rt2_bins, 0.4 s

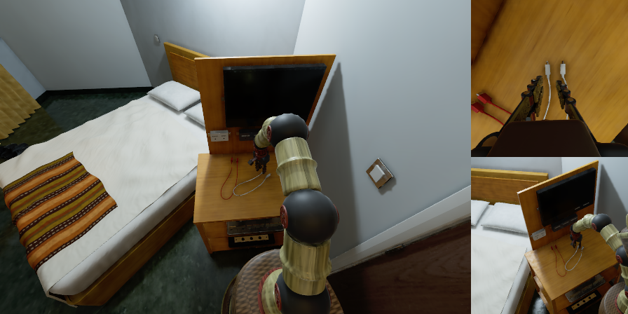R 667 -196 826, 6 -15 -99, -92 -39 0, 30. Base. Camera 56 166 1741, 63 -19 -75, -29 -96 0

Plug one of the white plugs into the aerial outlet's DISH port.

0 129 126 115 128 128 128 197 128 128 128
